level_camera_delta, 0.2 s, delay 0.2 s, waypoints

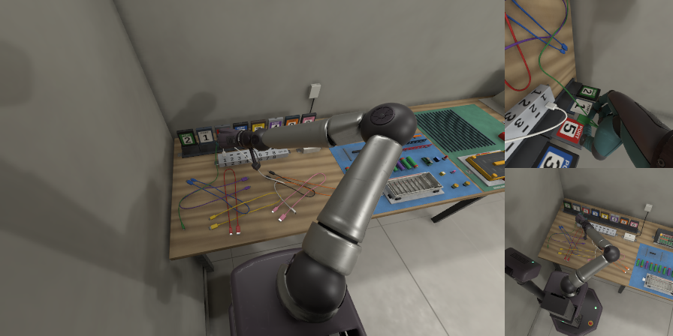R -108 605 621, -16 56 81, -98 2 -21, 4, tips 18 33 107, 18 59 109, 6 45 62, -10 44 56, -22 42 51. Base. Camera 762, 0 79 61, 100 0 0

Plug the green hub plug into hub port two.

R506575524520496504496t500510494i503488493m500500500r500500500l500500500 B499500500
